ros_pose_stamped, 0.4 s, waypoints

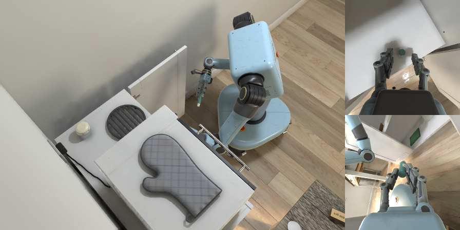R 351 -18 411, 23 93 -30, 45 -37 -81, 20. L 663 363 502, 56 13 -82, 22 -97 0, 48. Camera 473 1041 2005, 3 -50 -87, -100 -3 -1
right_pose: {position: {x: 0.3506, y: -0.0175, z: 0.4114}, orientation: {x: -0.797, y: -0.126, z: -0.228, w: 0.545}}
right_gripper: {position: 0.0197}
left_pose: {position: {x: 0.6627, y: 0.3631, z: 0.5020}, orientation: {x: -0.947, y: -0.107, z: -0.301, w: 0.034}}
left_gripper: {position: 0.0477}

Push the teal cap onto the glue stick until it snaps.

right_pose: {position: {x: 0.3504, y: -0.0176, z: 0.4115}, orientation: {x: -0.797, y: -0.126, z: -0.228, w: 0.545}}
right_gripper: {position: 0.0000}
left_pose: {position: {x: 0.6759, y: 0.3669, z: 0.4711}, orientation: {x: -0.947, y: -0.107, z: -0.302, w: 0.034}}
